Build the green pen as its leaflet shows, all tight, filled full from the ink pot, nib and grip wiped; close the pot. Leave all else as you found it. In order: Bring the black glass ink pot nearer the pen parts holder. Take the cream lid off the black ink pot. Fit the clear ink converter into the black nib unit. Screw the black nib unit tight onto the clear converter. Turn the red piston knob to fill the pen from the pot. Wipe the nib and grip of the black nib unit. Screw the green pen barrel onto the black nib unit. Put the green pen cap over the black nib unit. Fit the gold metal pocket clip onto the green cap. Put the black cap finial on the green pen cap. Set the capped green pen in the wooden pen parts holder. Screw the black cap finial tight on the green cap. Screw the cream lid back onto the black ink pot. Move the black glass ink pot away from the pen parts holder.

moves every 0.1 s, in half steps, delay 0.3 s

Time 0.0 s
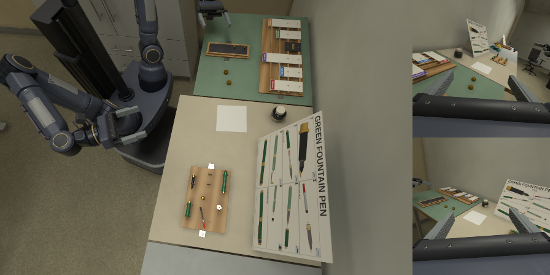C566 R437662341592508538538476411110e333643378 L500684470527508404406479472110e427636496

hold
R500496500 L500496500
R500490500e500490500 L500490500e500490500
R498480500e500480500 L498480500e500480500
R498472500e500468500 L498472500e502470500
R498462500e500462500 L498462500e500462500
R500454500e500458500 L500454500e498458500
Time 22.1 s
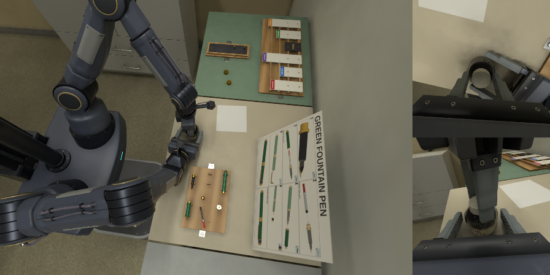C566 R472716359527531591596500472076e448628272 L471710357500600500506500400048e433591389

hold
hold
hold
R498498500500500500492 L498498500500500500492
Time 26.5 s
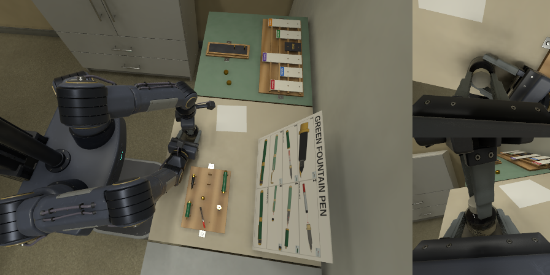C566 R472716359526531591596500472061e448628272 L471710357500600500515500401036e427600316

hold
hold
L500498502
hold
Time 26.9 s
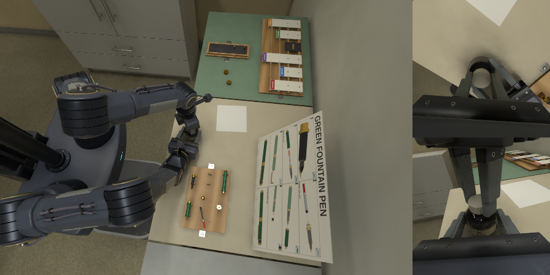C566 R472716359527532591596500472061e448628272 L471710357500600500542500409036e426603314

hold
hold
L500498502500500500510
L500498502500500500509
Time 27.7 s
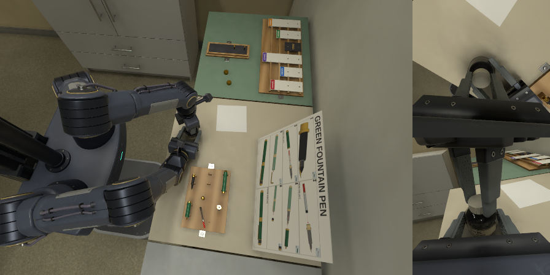C566 R472716359527532591596500472061e448628272 L471709357500600500541500409044e427603314

L498498500500580498500
L498500500500598500500
L498500500500604500500
L498498500500606500500
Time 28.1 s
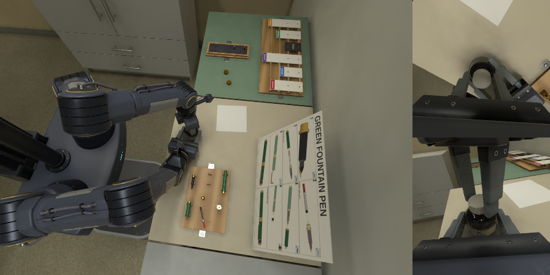C566 R472716359527531591596500472061e448628272 L471709357500600500530500405045e427602315

L498498500502606500500
L498498500500606500500
L498498500500598500500
L500498500500562500500
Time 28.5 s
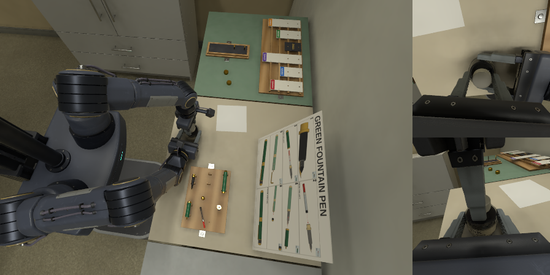C566 R472716359527531591596500472061e448628272 L471709357500600500450500413045e427594325

L498498500
hold
L498498500500500500485
hold
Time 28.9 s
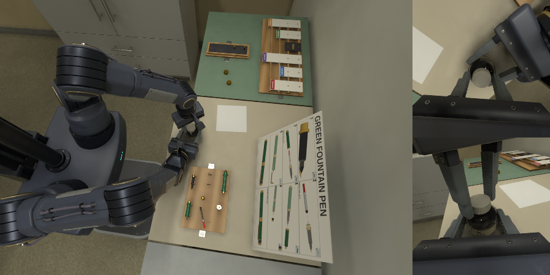C566 R472716359527531591596500472061e448628272 L471709357500600500411500454045e428591332

hold
hold
hold
hold
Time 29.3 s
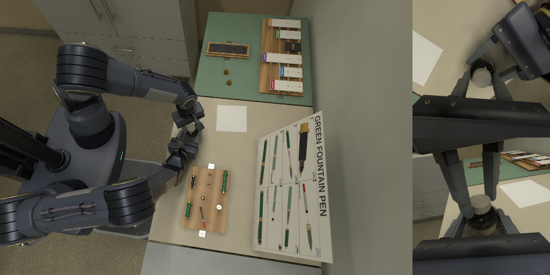C566 R472716359527531591596500472061e448628272 L471709357500600500411500454045e428591332

L498498500500492498500
L498498500500458498493
L498498500500420500500
L500498500500400500504
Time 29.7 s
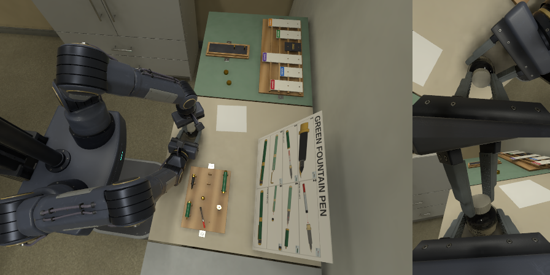C566 R472716359527531591596500472061e448628272 L471709357500600500411500454036e428591331

L500498500500394498500e496534446
L500498500500396498500
L498498500500396498500
L500498500502396499500
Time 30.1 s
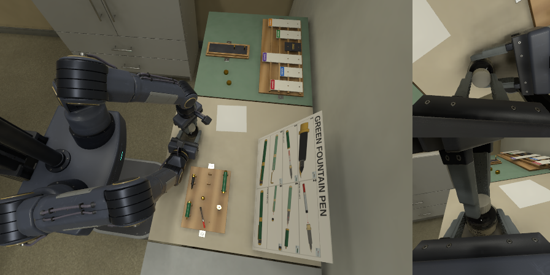C566 R472716359527532591596500472061e448628272 L471709357499600500451499413036e427596323

L500498502502404500500
L500494502500438498500
L498492501
hold
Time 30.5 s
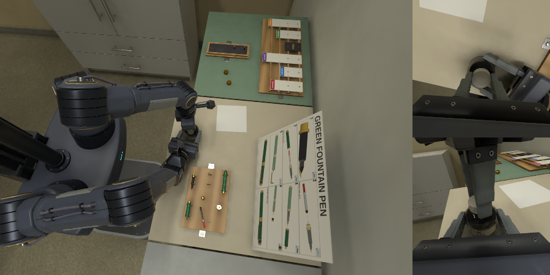C566 R472716359527531591596500472061e448628272 L471709357500600500524500403036e426602314

hold
L498498500
hold
R498498500500500500523
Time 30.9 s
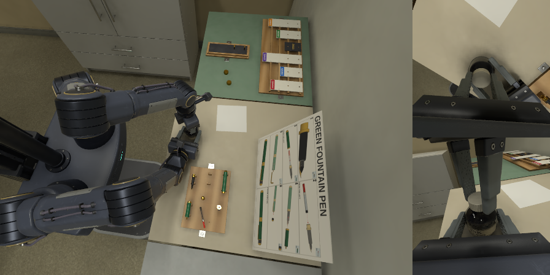C566 R472716359527531591596500472061e448628272 L471708357501600500542500409036e426603313

hold
hold
hold
hold
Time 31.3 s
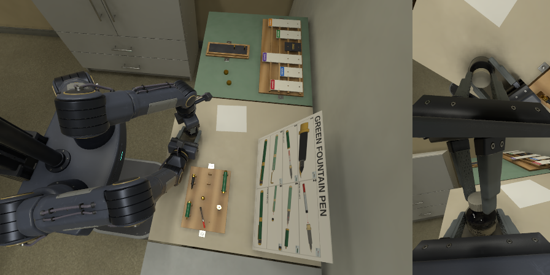C566 R472716359526532591596500472061e448628272 L471708357501600500541500409036e426602313

R498500500
hold
hold
hold
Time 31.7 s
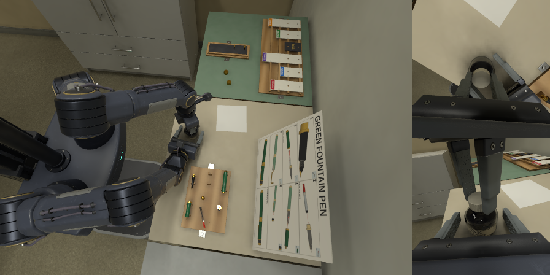C566 R472716359526531591596500472084e448628272 L471708357501600500541500409036e426602313

hold
L498496500500502500500
L498486500500518500500
R497496495 L500472498500536500500
R493490478 L512464491500558500500e487478511
R486484454 L525466481500574500500
R480474428498498500500 L535478471502582500500
R476468410494496501460e478444446 L541492466500580500500
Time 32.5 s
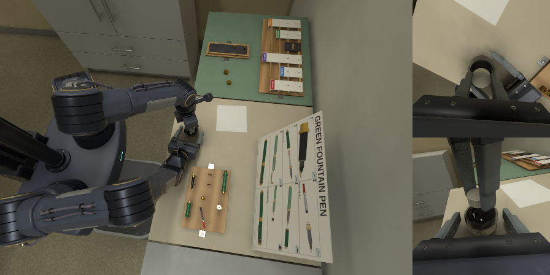C566 R472716359526531591596500472084e448628272 L471706357500600500529500404036e424600315

R482464401489494502460 L543506465500580500500
R490460403487492503460 L543516467500580500500
R498458401485492505500 L535530471500582500500
R507458401483492504460 L525542479498582500500
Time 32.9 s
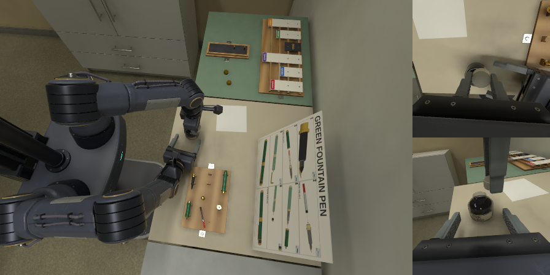C566 R468711342525534591596500474084e444616260 L480701351500600500467500406036e425597319

R513464398485492503464 L515552489499582498500
R514472396485490503500e462454479 L507556496499580498500
R514486395485490505500 L500554498500574500500
R515498401485492505500 L498546500500566500500e531518517
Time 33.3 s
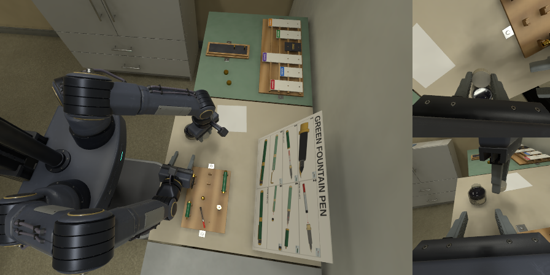C566 R468704324520543588598500478047e436605252 L486707346499600500425500434036e430599322

R516522422485492503500 L498536500500552500500
R515540454489492502500 L498526500500538500519
R508544492494496501500 L498512501500520500500
R503538513 L498504501
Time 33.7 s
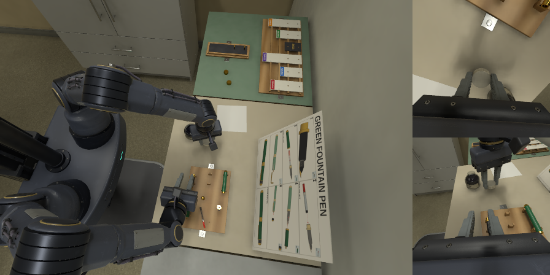C566 R471701300513554583599500484026e430599247 L487720345500600500401500488036e438602328

R500518516
hold
hold
hold
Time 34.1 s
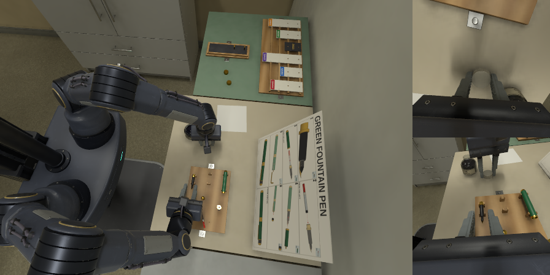C566 R473709299510557581599500487026e435604248 L487722345500600500400500501043e440603329

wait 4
R498500501
R497500503
hold
hold
hold
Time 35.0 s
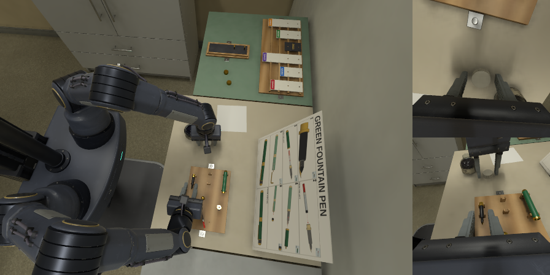C566 R473709299511558581599500487026e435604248 L487722345500600500400500500055e440603329

R500504508
R502512519
R503518531
R504522536
R501520529
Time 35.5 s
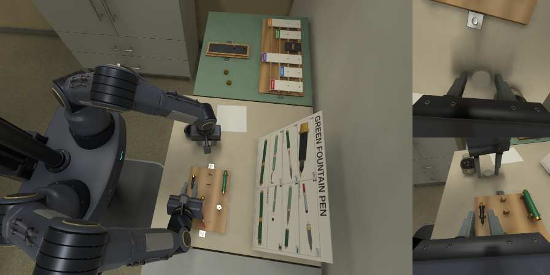C566 R474710300511558581599500487026e436605249 L487722345500600500400500500055e440603329

R499514520
R500506510500500500500
R499500504
hold
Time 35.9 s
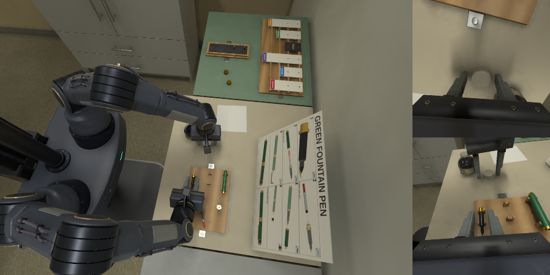C566 R474715307510558581599500487026e439609251 L487722345500600500400500500055e440603329

hold
hold
R498500500500500500481
hold
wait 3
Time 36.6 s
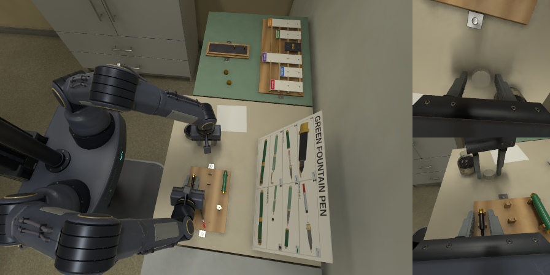C566 R474715308510557581599500487026e439609251 L487722345500600500400500500055e440603329

hold
hold
hold
hold
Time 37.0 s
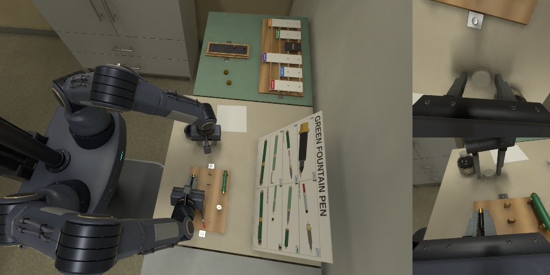C566 R475715307510557581599500487009e439609251 L487722345500600500400500500055e440603329

hold
R498476501 L500474502
R495452497499498498500 L499448496500500500468
R486434474497494485500e459446492 L496434464500496498500
R473434449495488476500 L492442428500494500500
R467440431495486470500 L494452402500492500500
R462450423493486470500 L494468396500492500500
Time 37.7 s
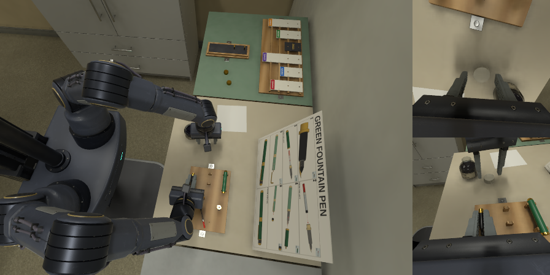C566 R473707306511558581599496489009e434602251 L487714342500600500400500499055e434598328

R461456421493486470500 L492478393500490500500
R459458419493484470500 L492482391500490500500
R457458418493484470500 L493482388498492500500
R457460418491484469500 L493484388498492500500
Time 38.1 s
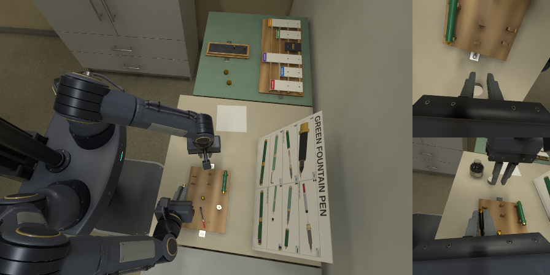C566 R467697292515559579597477498009e424594244 L486707324500600501400500494023e427598320

R457462420490484471500 L492484393500490500500e474532453
R457462418490484471500 L492486391500490500500e478536454
R458460416490486471500 L493488390498492500500e483538459
R459462421490486471500 L492496393498492500500
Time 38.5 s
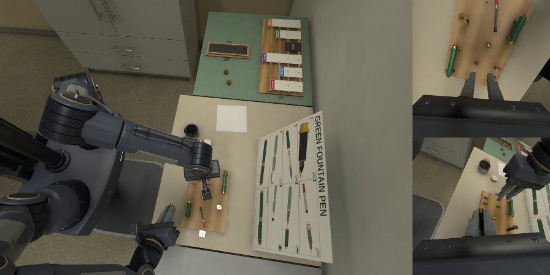C566 R459689275520559578589456511009e411586236 L485703300500600500401500487023e420602310

R463466430489486475500 L494512412498492500500
R468468435491486477500 L494528429498494500500
R473472449492488482500 L497540460498496500500
R480482464495492486500 L499540487
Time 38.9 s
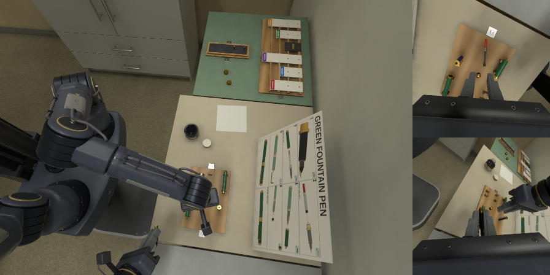C566 R450681257525560576576440523009e397581231 L484702278500600501402500481023e416610301

R490490483 L500526502
R497496495
L499498504500500500500
hold
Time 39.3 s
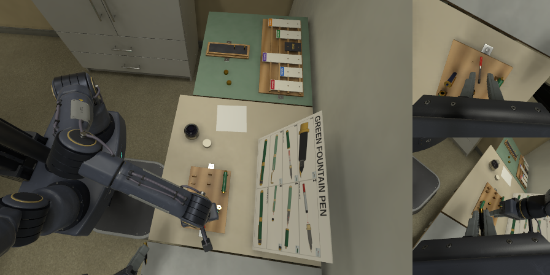C566 R445676247527560575567432531009e389579230 L483710270500600500402500478023e417617297

R498498501498500500500
hold
hold
R499498504
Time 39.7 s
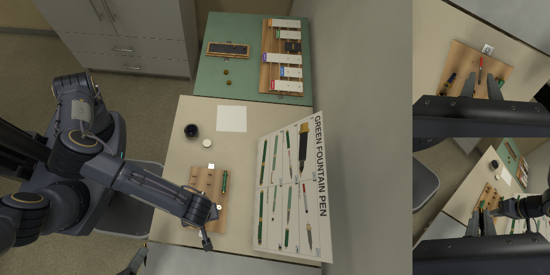C566 R445676247527561575567432531009e389579230 L483710270500600500402500478023e417618297

hold
R499498504
R499498506
hold
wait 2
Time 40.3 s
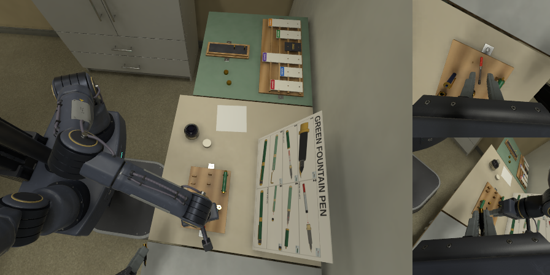C566 R445676247527561575567432531009e389579230 L483710270500600500402500478023e417618297

L499510506
L500522508
L500534508
L499540504
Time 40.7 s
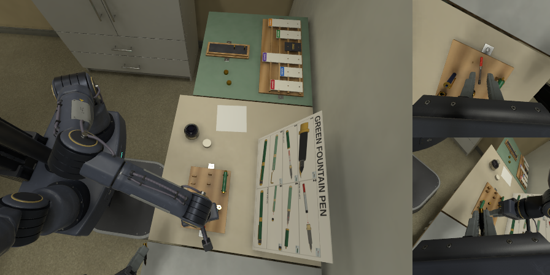C566 R445676247527561575567432531009e389579230 L483710270500600500402500478023e417618297

L497536503
L500524502
L500510502
hold
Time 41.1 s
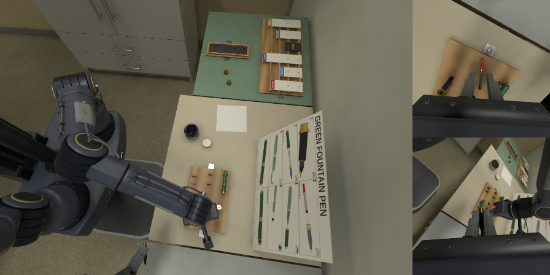C566 R445676247527561575567432531009e389579230 L483718271500600500402500478023e419621296

hold
hold
L497498503500500500478
hold
L498498501
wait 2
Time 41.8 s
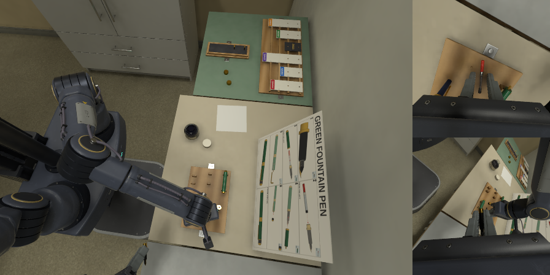C566 R445676247527561575567432531009e389579230 L483720271500600500402500478023e420623296

hold
hold
hold
hold
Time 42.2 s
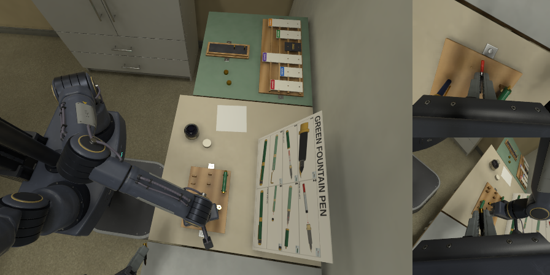C566 R445676247527561575567432531009e389579230 L483720271500600500402500478005e420623296

hold
L500474502
L499452504498504500500
L495442511496534499500
L491448521494566499500e493450523
L489452528495582497500e495444532
L486456532495584495500
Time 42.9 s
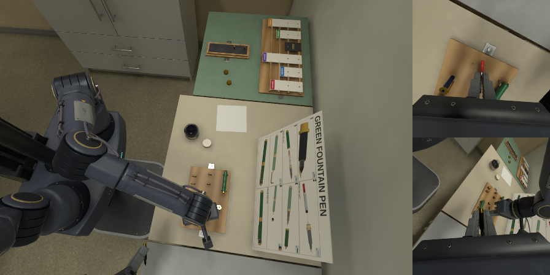C566 R445676247527561575567432531009e389579230 L483714272500600499402500482005e419620297

L487460536495584495500
L487462540495584495500
L486462542496586493500
R501498504 L484464543494586492500
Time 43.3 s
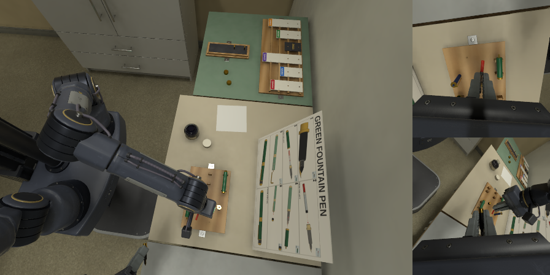C566 R445676247527561575567432531009e388579230 L481704277502600495408504539005e417607304

R510496521 L484466543494584490500
R521492540 L486466544496584489500
R535488562 L484466541496586489500e501458564
R546486576 L484466543496586489500e501462568
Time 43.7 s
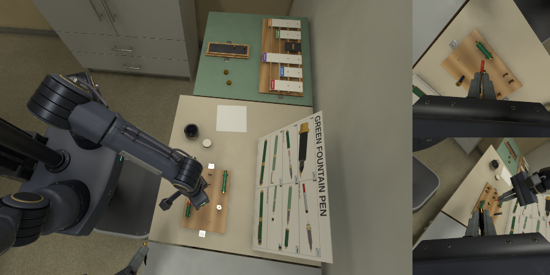C566 R446676247527561575567432531009e389579230 L479697286502599489448510585005e418595316

R550486584 L484468543497584487500e500464572
R550486584 L486468544495582485500e501468574
R550486586 L484466543495584485500
R548486583 L484468543498584483500
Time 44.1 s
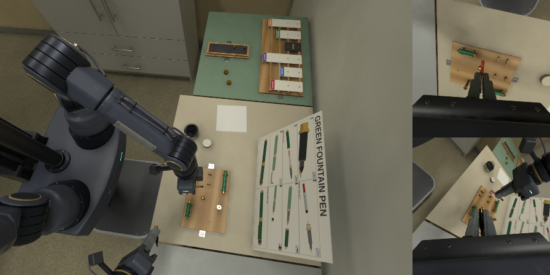C566 R455674263526561575567432532009e391578233 L475690295503599484516515598005e419584334

R546488585 L484468543498584481500
R544488586e534504531 L486468542496582481500
R538490583e532504532 L487468540496578483500
R528496572e527504527 L487474536498566483500
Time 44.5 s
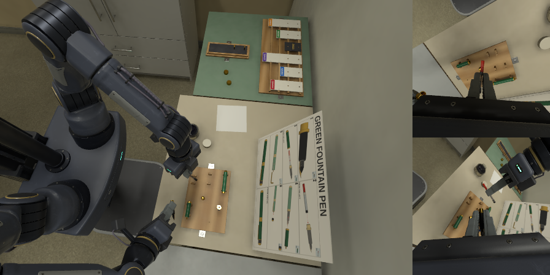C566 R466671280526561575567433532009e397578237 L472683304504598479571512570005e418578351

R513502558 L487478528499554485500
R498504543 L491484521500538490500
R493502521 L495492511499520496500
R496500507 L497496503500508498500
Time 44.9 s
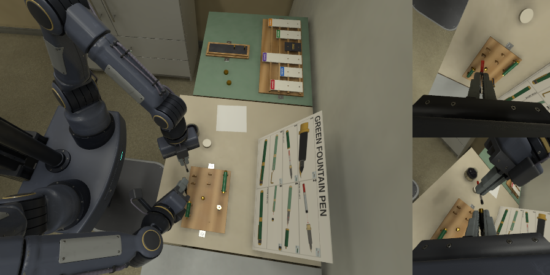C566 R472671295527561575567432532009e401579242 L470678311505597475595503531005e416576362

hold
hold
hold
hold
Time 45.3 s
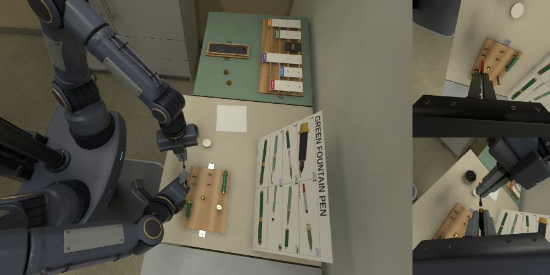C566 R472671299527561575567432531009e403579244 L470676313505597475598500518005e415575366

R496500499
R497500497
hold
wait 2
R496500509
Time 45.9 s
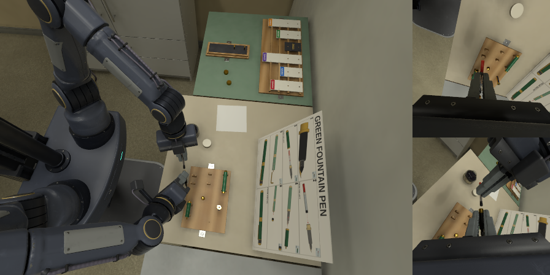C566 R472671298527561575567432531009e403579244 L470676313505597475598500518005e414575366

R496502516
R496502516
R498502510
R496500507
R496500507
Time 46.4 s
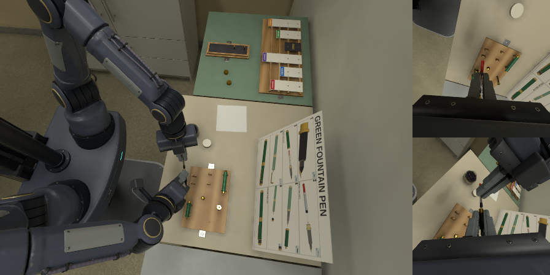C566 R471672300527561575566432532009e403579244 L470676313505597475598500518005e414575366

R496500507
R496502507
R497500505
hold
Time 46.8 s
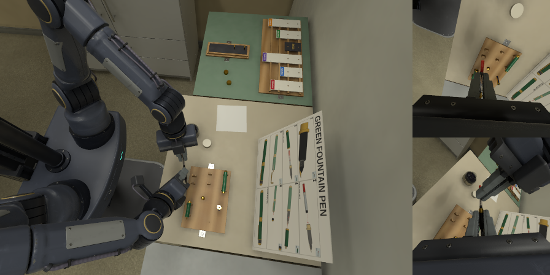C566 R471672302527561575566432531009e403579244 L470676313505597475598500518005e414575366

L498498500498500500500
hold
hold
R498498501499504514500
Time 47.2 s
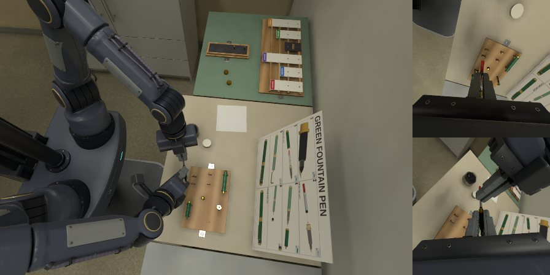C566 R471672302527561574567432531009e404579245 L470676313505597475598500518005e414575366

R498498501495510530500
R498498501493510537500
R500498502493510537500
R500498502495510538500
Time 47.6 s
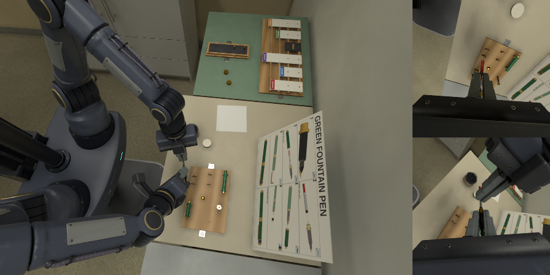C566 R471672302523565572574440530009e404579247 L469676313505597474598500518005e414575366

R498498501495510540500
R498498501493510539500
R500498502493510537500
R500498502494510536500
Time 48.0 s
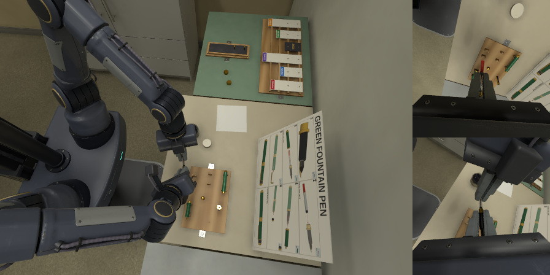C566 R471672302511572569588461527009e406578252 L470676313505597474598500518005e414575366

R500498502494510536500 L498500500
R498500501493512537500
R498498501495512538500
R500498502495510538500
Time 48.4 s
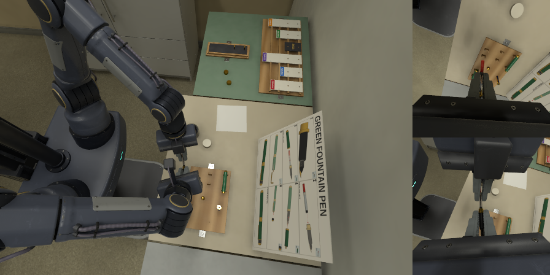C566 R471672302495577564597488522009e411580258 L470676313505597474598500518005e414575366

R500498502493510537500
R500498500493510537500e537528525
R498498500493510537500
R500500502496512536500
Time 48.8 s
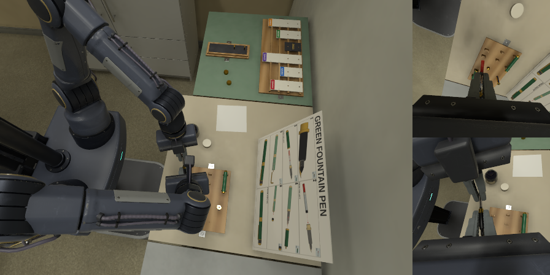C566 R472672303479576561598516514009e417584263 L470676313505597474598500518005e414575366

R500500502494512534500
R498498501497506522500
R498498500
hold
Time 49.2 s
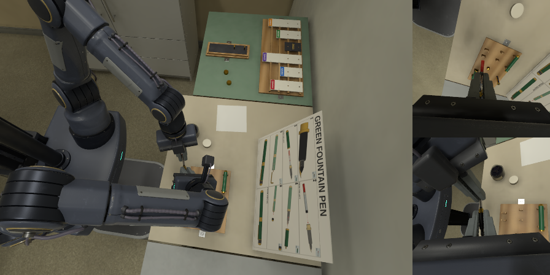C566 R472672303463571560590543505009e425590267 L470676313505597474598500518005e414575366

hold
R498498500500502500512
hold
hold
hold
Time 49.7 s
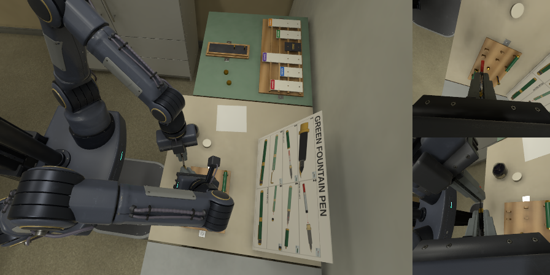C566 R472672303459569560587549503009e427593268 L470676313505596474598500518005e414575366

hold
hold
R498500501508504500500
R498502501523512499500
